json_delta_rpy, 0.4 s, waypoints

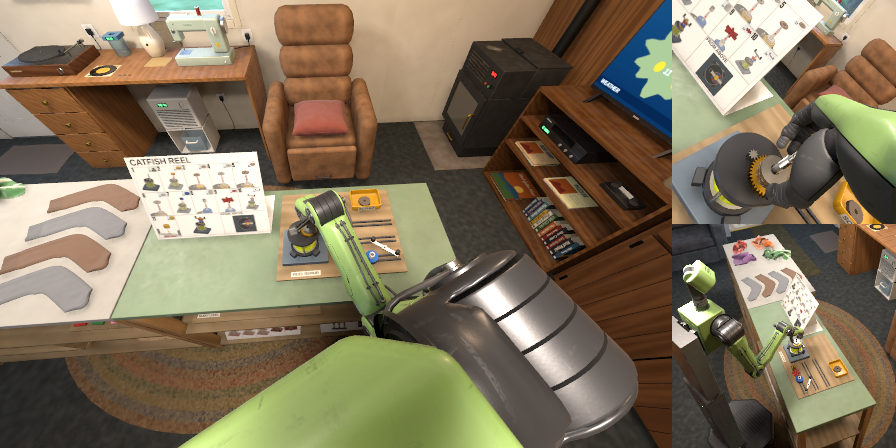R 505 -169 163, 3 0 -100, 100 -5 3, 43, tips 14 18 124, 23 76 125, 6 76 125, -10 42 59. Base. Head -31 56. Camera 111 -37 759, 48 -29 -83, -51 -86 0

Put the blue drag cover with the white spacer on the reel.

{"arm": {"position": {"x": -6.8, "y": -7.4, "z": 50.5}, "rotation": {"roll": -0.1, "pitch": -0.1, "yaw": -2.1}, "grip": 0.58, "thumb": {"thumb_x": 0.5, "thumb_y": -6.6, "thumb_z": 0.0}, "index": {"index_x": 0.0, "index_y": 6.4, "index_z": 0.2}, "middle": {"middle_x": 0.0, "middle_y": 6.5, "middle_z": 0.0}, "ring": {"ring_x": 0.0, "ring_y": -1.2, "ring_z": 6.7}}, "base": {"forward": -0.1, "left": 0.0, "turn_left": 0.0}, "head": {"pan": 0.1, "tilt": 0.0}}
